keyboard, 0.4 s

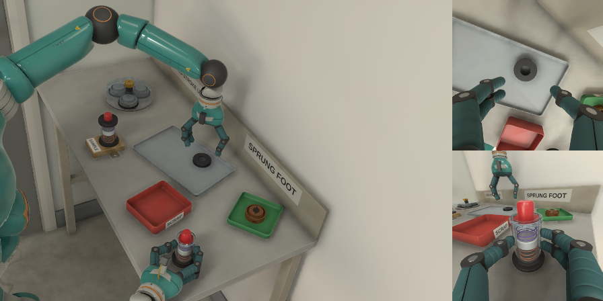R 16 905 718, 39 14 91, 92 0 -39, 39, tips 0 -29 145, 12 27 146, -12 27 146. L 46 861 1056, -1 100 0, 91 1 -41, 73, tips 0 46 146, 12 -44 147, -12 -45 147. Base. Camera 942, 8 63 77, 99 -13 0

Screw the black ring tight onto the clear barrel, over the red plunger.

R> x15 L> d1 f19 w12
